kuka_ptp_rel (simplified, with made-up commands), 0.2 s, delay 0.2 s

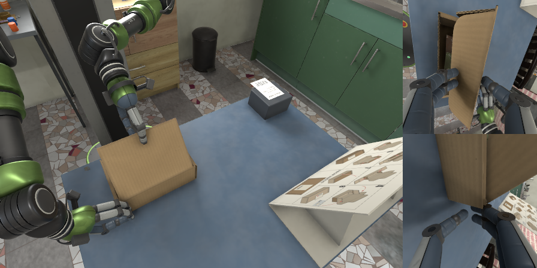R joints 4 22 49 13 -70 -97, 575 -119 47, 3 79 -61, -2 61 79, 4, tips 0 -11 145, 12 10 146, -12 10 146. L joints -48 -10 107 -54 -60 -116, 446 -6 173, 41 2 -91, 91 5 41, 41, tips 0 29 145, 12 -29 146, -12 -29 146. Torso joints 759. Base. Camera 852 -83 640, -53 36 -77, 53 85 3

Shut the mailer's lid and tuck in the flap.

R: GRIP(4.5)
L: GRIP(39.0)
